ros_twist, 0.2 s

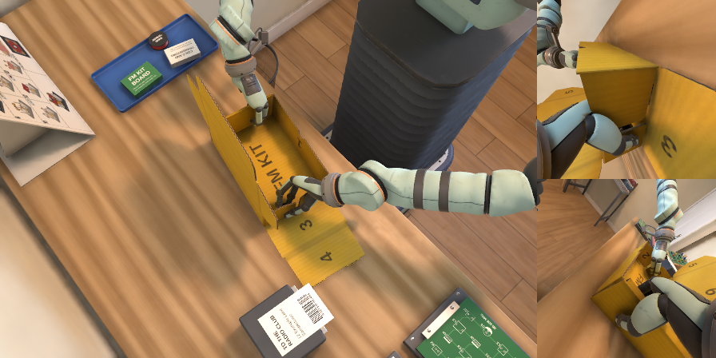R 480 -110 30, 12 -2 -99, 22 98 0, 5, tips 12 31 103, 18 48 105, 4 49 104. L 578 103 28, 74 -2 -67, 7 100 4, 0, tips 13 -30 104, 17 -42 105, 3 -43 104. Base. Camera 816 345 979, -25 -31 -92, -76 65 -1

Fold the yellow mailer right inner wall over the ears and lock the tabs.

right_twist: {linear: {x: 0.000, y: 0.000, z: 0.000}, angular: {x: 0.00, y: 0.00, z: 0.00}}
right_gripper: {position: 0.000}
right_thumb: {thumb_x: 0.000, thumb_y: 0.000, thumb_z: 0.000}
right_index: {index_x: 0.000, index_y: 0.000, index_z: 0.000}
right_middle: {middle_x: 0.000, middle_y: 0.000, middle_z: 0.000}
left_twist: {linear: {x: 0.000, y: 0.000, z: 0.000}, angular: {x: 0.00, y: 0.00, z: 0.00}}
left_gripper: {position: 0.001}
left_thumb: {thumb_x: -0.002, thumb_y: 0.005, thumb_z: 0.001}
left_index: {index_x: -0.002, index_y: -0.013, index_z: 0.001}
left_middle: {middle_x: -0.001, middle_y: -0.008, middle_z: 0.001}
cmd_vel: {linear: {x: 0.000, y: 0.000}, angular: {z: 0.00}}
